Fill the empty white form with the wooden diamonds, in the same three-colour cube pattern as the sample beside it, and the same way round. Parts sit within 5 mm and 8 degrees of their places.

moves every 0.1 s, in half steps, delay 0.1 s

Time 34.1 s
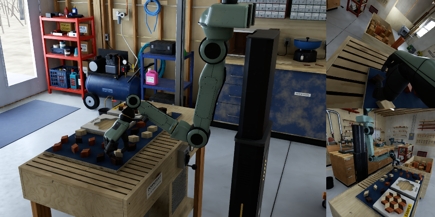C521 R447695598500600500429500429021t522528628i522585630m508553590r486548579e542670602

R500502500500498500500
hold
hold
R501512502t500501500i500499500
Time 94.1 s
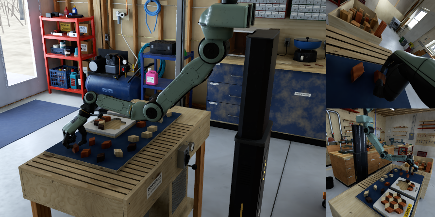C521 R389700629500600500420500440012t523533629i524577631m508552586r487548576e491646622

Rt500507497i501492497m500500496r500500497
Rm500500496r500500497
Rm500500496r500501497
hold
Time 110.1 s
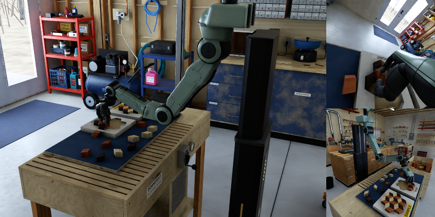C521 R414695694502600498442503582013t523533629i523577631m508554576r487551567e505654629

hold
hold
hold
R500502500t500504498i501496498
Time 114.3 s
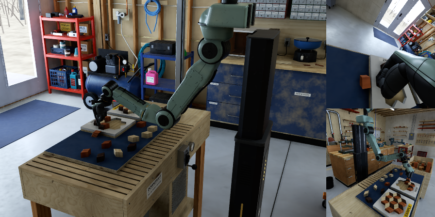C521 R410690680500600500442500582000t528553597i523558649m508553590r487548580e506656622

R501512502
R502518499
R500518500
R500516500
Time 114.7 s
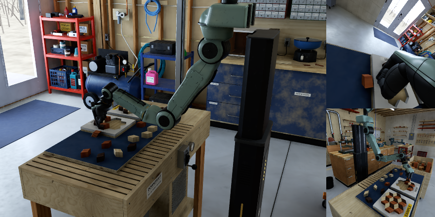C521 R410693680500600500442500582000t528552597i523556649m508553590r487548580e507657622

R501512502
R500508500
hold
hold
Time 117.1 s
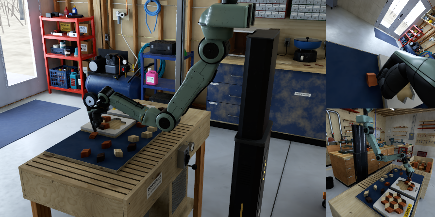C521 R407694670500600500442500582000t528553597i523559649m508553590r487548580e506657618

R494494483
R494496483
R493494485
R496484490
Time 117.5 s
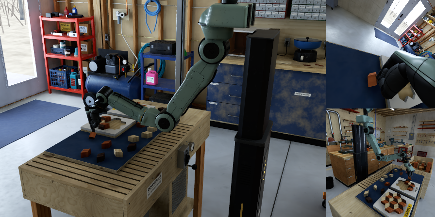C521 R405693667500600500442500582000t528553597i523558649m508553590r487548580e505657616

R499474498
R500478500
R501486502
R506492501
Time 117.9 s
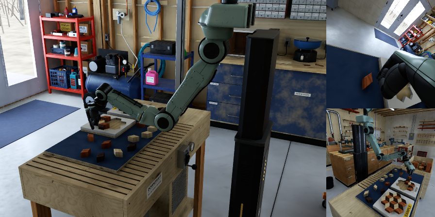C521 R405688666500600500442500582000t528553597i523558649m508553590r487548580e504656616

R512494504
R528498511
R539500516
R532500513
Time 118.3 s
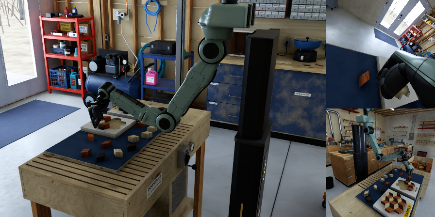C521 R411687668500600500442500582000t528553597i523558649m508553590r487548580e508658617

R517500508
R505500504
hold
hold
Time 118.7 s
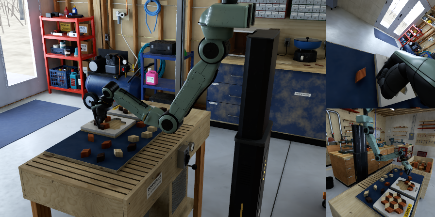C521 R413687669500600500442500582000t528553597i523558649m508553590r487548580e509659617

hold
hold
Rt499500509i499510503
Rt497490534i497532505
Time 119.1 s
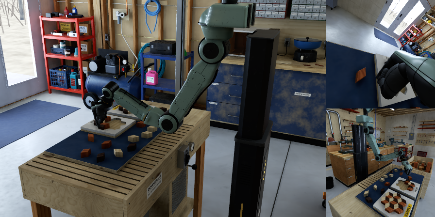C521 R413687669500600500442500582000t528553599i523560650m508553590r487548580e509659617

Rt494462550i497550502
Rt493441540i498548499
Rt495448517i499539494
Rt498468500
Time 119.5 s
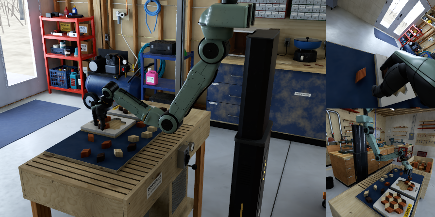C521 R413687669500600500442500582053t521508650i520608653m508553590r487548580e509659617

hold
Rt500494499
hold
R504500500t500506501i500499500
R517502496500502500500t500510501i500496500
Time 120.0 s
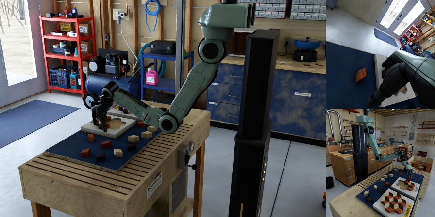C521 R413687669500600500442500582079t520487647i520620650m508553590r487548580e509659617

R538502490500504500500t500512501i500494500
R575502480500506500500t500511500i500495498
R607502474500508500500t500510500i500499498
R625502470500510500500t500510500i500499498
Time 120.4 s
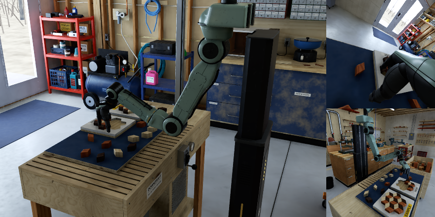C521 R422688667500600500445500583062t520500649i520610652m508553590r487548580e517663614

R626500467499510498500t500509496i500497499
R614500470499510498500t500511490i500493500
R595502477499508498500t501511484i500491495
R566502484i500490489
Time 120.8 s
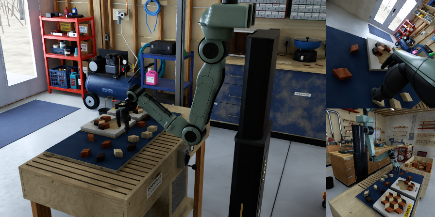C521 R449687661499600500451499587046t520514645i520605650m508553590r487548580e539669605

R537502491500504496500t501506490i501490485
R517502496t501507494i502491485
R504500500499500498500t501506497i502491491
R500500500i500501501
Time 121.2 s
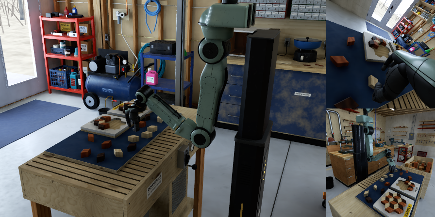C521 R459688659500600500454500589026t522525629i522589632m508553590r487548580e547670602

Rt500497501i499503503
Rt500497500i500499499
Rt500500499i501497496
Rt500503499
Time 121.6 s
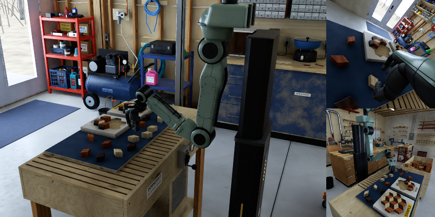C521 R459688659500600500453500588027t522525629i521590633m508553590r487548580e546670602

Ri500498499
Rt500501500
R500502500i500498500
R500506500
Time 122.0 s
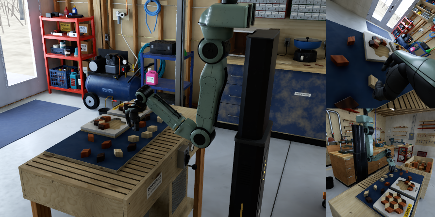C521 R459688659500600500453500588022t522527628i522586630m508553590r487548580e546670602

R500518500t500499500
R500528500t500501500i500499500
R500534500
R500534500
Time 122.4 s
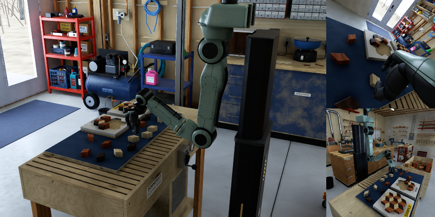C521 R459694659501600500453501588022t522528628i522584630m508553590r487548580e549670601

R500522500
R500510500
hold
hold
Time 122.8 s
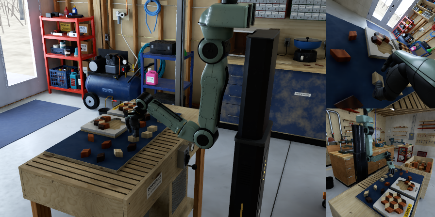C521 R459697659500600500453500588021t522528628i522584630m508553590r487548580e550670600

R502514499
R501524497
R499516498t500502499i500497499m500500499r500500499
Rt500501500i500499500m501500500r500500499
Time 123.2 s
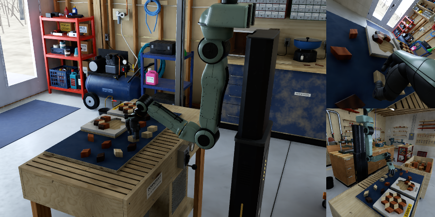C521 R459700658501600500453500588021t522528628i523584630m508553590r487548580e551670600

Rm500500501
R500500500t500503500i500498500m500500499r500500499
Rt500502500i500497500m499500500r500500501
Rt500504500i500495500r500500501
Rt500504500i500496500m500500501
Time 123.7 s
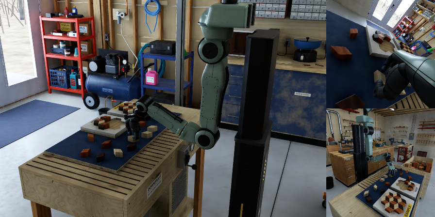C521 R459700658500600500453500588016t522531628i523580630m507552589r487548580e551670600

Ri501495500
Rt500502500i501495500
Rt500499500i500499500
Rt500502499i500497498m500500497r500500497
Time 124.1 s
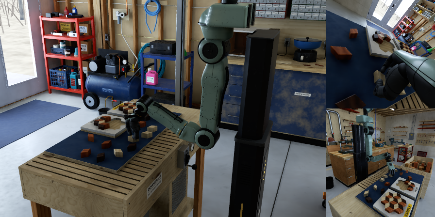C521 R459700658500600500453500588013t522533629i524577631m508552590r487548580e551670600

Rt501505498i501495497m500499496r500500496
hold
Rt500507497i501493497m500500496r500500496
Ri501492497m500500496
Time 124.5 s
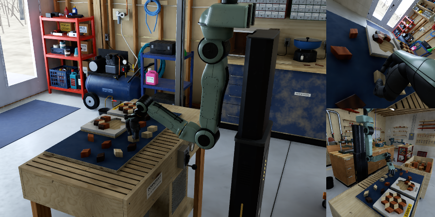C521 R459700658500600500453500588012t523533629i524578631m508552585r487548575e551670600

Rm500500496r500500497
Rm500500496r500501497
R500498500
R500480500m500500496r500501497
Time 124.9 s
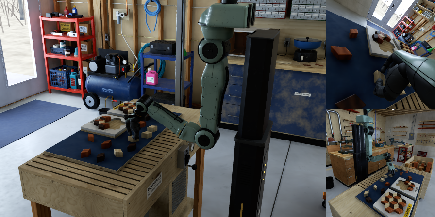C521 R459700658500600500453500588012t522534629i523578631m508552580r487549571e551670600

R498460501
R492446510500496500500m500501497r500501497
R483444522500486500500
R464460551500470500500
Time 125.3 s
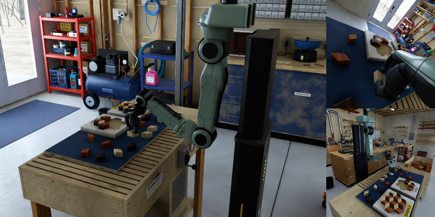C521 R458691660500600500451500587012t522534629i523578631m508553577r487550569e548670601

R445482578497454499500m500501499r500501499
R433494592497446499500
R429498597498444501500
R434498594499446503500
